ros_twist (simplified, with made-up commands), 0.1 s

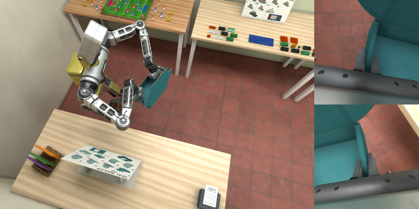R 381 -114 861, 44 -23 -87, -45 -89 0, 9. L 488 90 861, 44 -22 -87, -45 -89 0, 9. Base. Camera 607 -742 2188, -8 42 -90, 99 14 -2

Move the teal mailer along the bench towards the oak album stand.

right_twist: {linear: {x: 0.000, y: 0.000, z: 0.000}, angular: {x: 0.00, y: 0.00, z: 0.00}}
right_gripper: {position: 0.000}
left_twist: {linear: {x: 0.000, y: 0.000, z: 0.000}, angular: {x: 0.00, y: 0.00, z: 0.00}}
left_gripper: {position: 0.000}
cmd_vel: {linear: {x: 0.001, y: 0.000}, angular: {z: -0.11}}
